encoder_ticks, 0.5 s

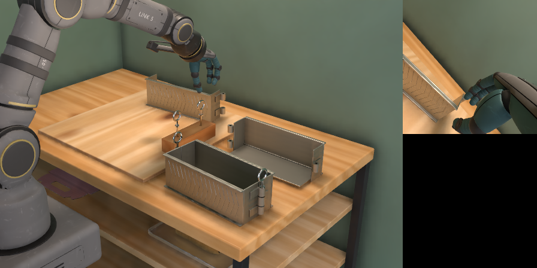R joints -2 24 -1 93 12 19 -14, 620 37 118, 15 3 -99, 98 9 15, 34, tips 12 16 104, 18 63 105, 3 63 105. Torso joints 499. Base. Camera -358 -805 600, 68 59 -43, 66 -75 0
2026,2319,2038,3101,2188,2260,1892,34,12,16,104,18,63,105,3,63,105,499,0,0,2048

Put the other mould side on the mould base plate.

1763,2376,1884,3041,2062,2265,2143,34,13,17,104,18,63,105,3,64,105,499,0,0,2048
